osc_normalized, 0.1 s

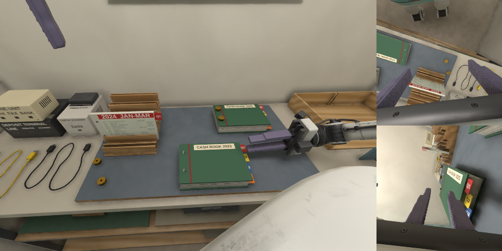R 304 -371 121, 45 88 -15, -3 -16 -99, 38. L 368 63 457, 0 0 -100, 0 100 0, 128. Base. Head -30 43. Camera 142 -41 493, 63 -36 -69, -50 -87 0

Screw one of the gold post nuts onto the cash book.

[0.005, 0.046, 0.071, -0.033, -0.076, 0.077, 0.40, 0.000, 0.000, 0.000, 0.000, 0.000, 0.000, -1.00, 0.000, 0.000, 0.000, 0.000, 0.000]
